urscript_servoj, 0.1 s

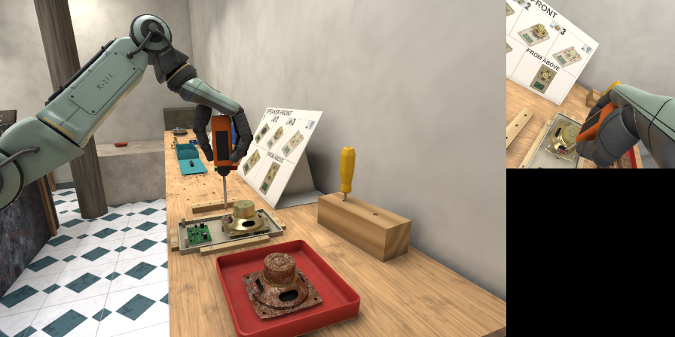R joints -43 5 127 -20 -100 26, 457 281 190, 0 1 -100, 99 14 0, 35, tips 22 28 148, 26 82 150, 5 82 151, -16 76 146. Torso joints 705. Base. Camera 514 -307 310, 1 97 -26, 100 -2 -4
servoj([-0.7564, 0.0929, 2.2159, -0.3567, -1.7380, 0.4511])
rq_move(177)
set_thumb([0.022, 0.028, 0.148])
set_index([0.026, 0.082, 0.150])
set_middle([0.005, 0.082, 0.151])
set_ring([-0.016, 0.076, 0.146])
set_torso([0.705])
set_base([0.000, 0.000, 0.0000])

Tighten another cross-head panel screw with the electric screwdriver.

servoj([-0.8431, 0.1402, 2.1569, -0.4810, -1.8015, 0.6162])
rq_move(211)
set_thumb([0.022, 0.065, 0.135])
set_index([0.026, 0.057, 0.141])
set_middle([0.006, 0.069, 0.146])
set_base([0.000, 0.000, 0.0002])
